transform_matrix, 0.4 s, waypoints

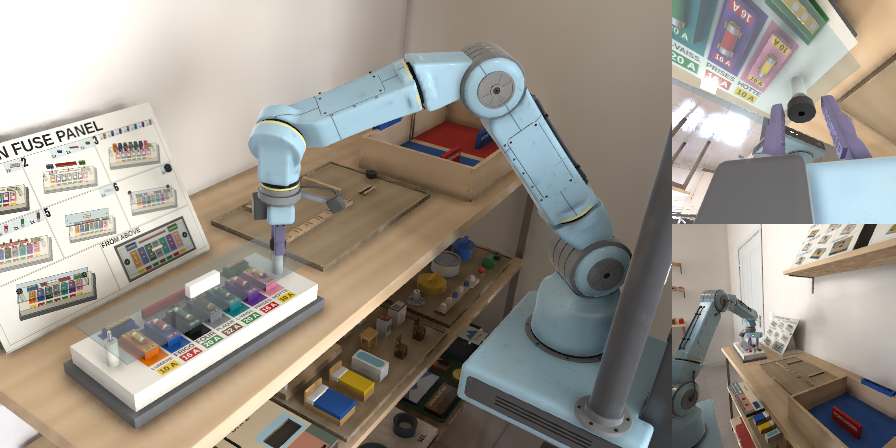R 465 387 111, -1 0 -100, 74 -67 0, 38. Base. Camera -170 1140 677, 50 -73 -47, -80 -59 5
matrix: 0.674 0.738 -0.006 0.465 0.738 -0.674 0.001 0.387 -0.003 -0.005 -1.000 0.111; gripper: 0.038
base: 0.000 0.000 0.000

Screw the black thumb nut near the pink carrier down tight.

matrix: -0.134 0.991 0.003 0.461 0.991 0.134 -0.003 0.373 -0.004 0.002 -1.000 0.112
